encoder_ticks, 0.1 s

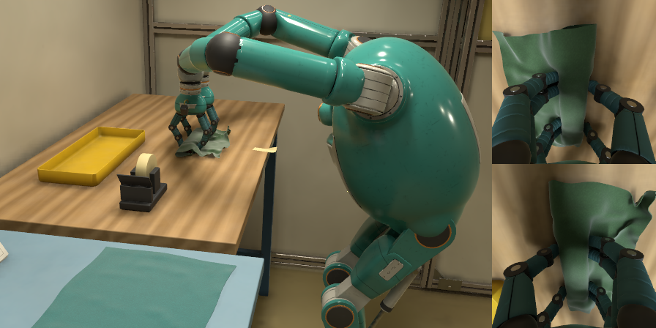R joints 128 43 -103 84 -69 71 62, 546 -49 878, 0 1 -100, -100 0 0, 39, tips 0 -29 145, 12 27 147, -12 27 147. L joints 124 44 -96 85 -74 76 64, 545 49 878, 1 0 -100, 100 -1 1, 39, tips 0 28 145, 12 -28 147, -12 -28 146. Torso joints 400. Base. Camera 147 1428 1364, 16 -92 -36, -98 -18 3
3506,2539,878,3007,1267,2852,2751,39,0,-29,145,12,27,147,-12,27,147,3456,2544,960,3011,1202,2908,2771,39,0,28,145,12,-28,147,-12,-28,146,400,0,0,2048

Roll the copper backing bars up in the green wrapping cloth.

3506,2539,878,3007,1266,2852,2754,45,0,-36,145,12,35,147,-12,35,147,3454,2544,959,3010,1201,2907,2769,42,0,34,145,12,-33,147,-12,-34,146,400,0,0,2048
